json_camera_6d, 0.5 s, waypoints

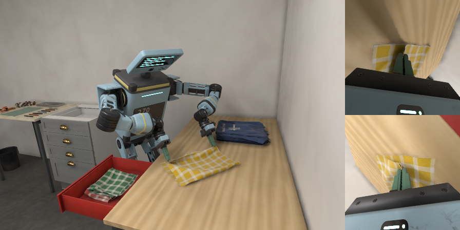R -27 243 1197, 34 90 -28, -37 40 83, 2. L 258 187 1346, 35 89 -28, 37 -41 -83, 2. Base. Camera 1448, -5 -96 -29
{"right": {"position": [-0.027, 0.243, 1.197], "rotation": [-0.862, 0.180, -0.474, -0.374, 0.404, 0.834], "gripper": 0.002}, "left": {"position": [0.258, 0.187, 1.346], "rotation": [0.858, -0.189, 0.477, 0.374, -0.406, -0.834], "gripper": 0.002}, "base": [0.000, 0.000, 0.000]}

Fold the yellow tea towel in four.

{"right": {"position": [-0.034, 0.255, 1.214], "rotation": [-0.862, 0.178, -0.475, -0.368, 0.425, 0.827], "gripper": 0.000}, "left": {"position": [0.249, 0.197, 1.365], "rotation": [0.861, -0.193, 0.470, 0.360, -0.422, -0.832], "gripper": 0.000}, "base": [0.000, 0.000, 0.000]}
